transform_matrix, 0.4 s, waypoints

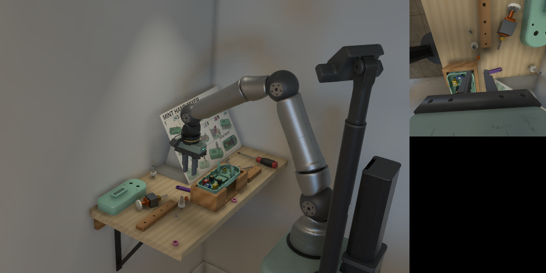R 533 1 139, 0 0 -100, 100 -1 0, 28. Base. Camera -376 1331 1080, 48 -75 -44, -83 -55 4
matrix: 0.012 1.000 -0.002 0.533 1.000 -0.012 0.002 0.001 0.002 -0.002 -1.000 0.139; gripper: 0.028
base: 0.000 0.000 0.000

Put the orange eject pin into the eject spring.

matrix: 0.011 1.000 0.001 0.536 1.000 -0.011 0.004 0.014 0.004 0.001 -1.000 0.059
